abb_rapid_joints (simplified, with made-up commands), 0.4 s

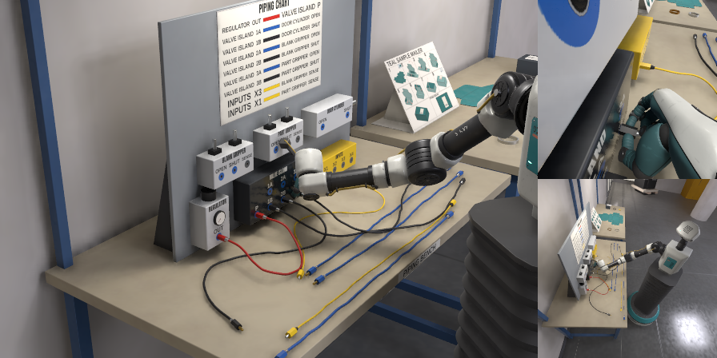R joints 15 42 52 -4 -76 142, 332 -740 43, 33 -39 -86, -82 -57 -5, 1, tips 16 36 105, 18 59 109, 7 45 63, -10 43 56, -22 42 51. Torso joints 414. Base. Camera 908 1141 963, -23 -89 -40, -97 25 -1
MoveAbsJ [15.4,42.5,52.2,-3.7,-76.5,142.3], v10, fine, tool0;
g_MoveTo 1.1;
Set_thumb [15.6,35.7,105.3];
Set_index [18.1,58.7,108.5];
Set_middle [6.7,44.9,62.8];
Set_ring [-10.1,42.8,55.9];
Set_little [-22.1,41.6,50.6];
Set_torso [414.0];
Set_base [0.0,0.0,0.0];

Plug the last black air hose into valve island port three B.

MoveAbsJ [15.6,42.5,52.7,-3.6,-76.6,142.5], v20, fine, tool0;
g_MoveTo 0.0;
Set_thumb [21.5,59.3,88.8];
Set_index [24.0,34.3,90.1];
Set_middle [6.6,45.0,63.5];
Set_ring [-10.2,42.9,55.7];
Set_little [-21.7,41.7,50.5];
Set_base [0.0,0.1,0.0];
